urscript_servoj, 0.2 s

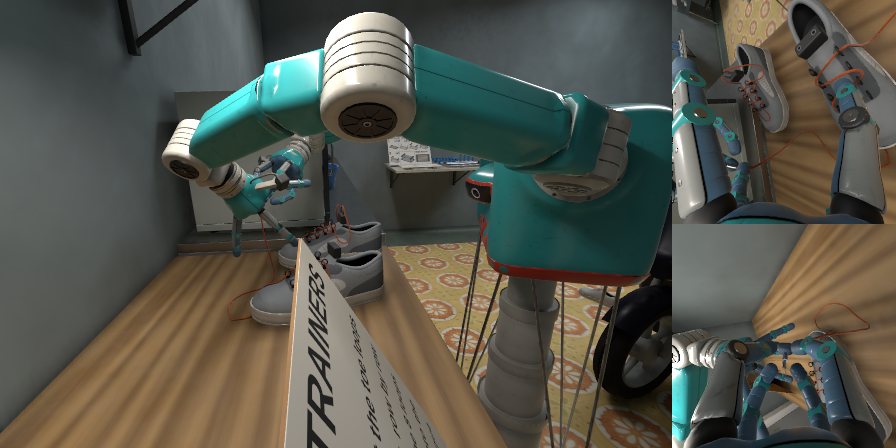R joints 113 8 -117 45 16 33 -27, 576 197 214, 17 83 -53, -76 -23 -60, 25, tips 0 -20 123, 20 0 123, 0 19 123, -20 0 123. L joints 100 61 -113 65 -13 79 140, 524 258 176, -20 -68 -70, -77 55 -31, 126, tips 0 73 123, 96 0 109, 0 -73 123, -96 0 108. Torso joints 456. Base. Camera 207 803 364, 31 -90 -30, -95 -32 -3
servoj([1.9718, 0.1343, -2.0442, 0.7912, 0.2789, 0.5707, -0.4643]) # right
rq_move(204) # right
set_thumb([0.000, -0.020, 0.123]) # right
set_index([0.020, 0.000, 0.123]) # right
set_middle([0.000, 0.019, 0.123]) # right
set_ring([-0.020, 0.000, 0.123]) # right
servoj([1.7449, 1.0586, -1.9670, 1.1400, -0.2336, 1.3734, 2.4521]) # left
rq_move(0) # left
set_thumb([0.000, 0.073, 0.123]) # left
set_index([0.096, 0.000, 0.109]) # left
set_middle([0.000, -0.073, 0.123]) # left
set_ring([-0.096, 0.000, 0.108]) # left
set_torso([0.456])
set_base([0.000, 0.000, 0.0000])

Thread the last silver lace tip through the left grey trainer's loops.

servoj([1.9669, 0.1251, -2.0444, 0.7787, 0.2776, 0.5706, -0.4634]) # right
rq_move(203) # right
set_thumb([0.000, -0.019, 0.123]) # right
set_middle([0.000, 0.020, 0.123]) # right
set_ring([-0.019, 0.000, 0.123]) # right
set_thumb([0.000, 0.072, 0.123]) # left
set_ring([-0.097, 0.000, 0.108]) # left
